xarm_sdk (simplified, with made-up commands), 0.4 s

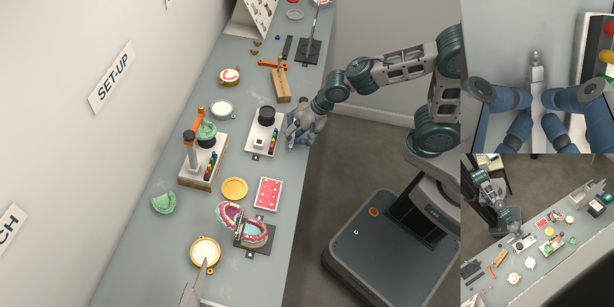R 282 -498 26, 18 -28 -94, -23 -94 23, 20, tips 0 -20 155, 19 0 155, 0 19 155, -20 0 155. Base. Camera 945 -125 947, -40 -42 -82, -72 70 0
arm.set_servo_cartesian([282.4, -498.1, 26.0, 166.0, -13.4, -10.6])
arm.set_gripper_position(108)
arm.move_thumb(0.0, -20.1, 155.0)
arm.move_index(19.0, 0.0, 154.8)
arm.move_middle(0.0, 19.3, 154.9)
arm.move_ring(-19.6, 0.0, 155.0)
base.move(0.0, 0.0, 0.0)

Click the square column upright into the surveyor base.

arm.set_servo_cartesian([278.4, -492.6, 24.9, 166.4, -13.1, -10.7])
arm.set_gripper_position(229)
arm.move_thumb(0.0, -32.2, 157.2)
arm.move_index(32.2, 0.0, 156.9)
arm.move_middle(0.0, 32.0, 157.1)
arm.move_ring(-32.0, 0.0, 157.3)
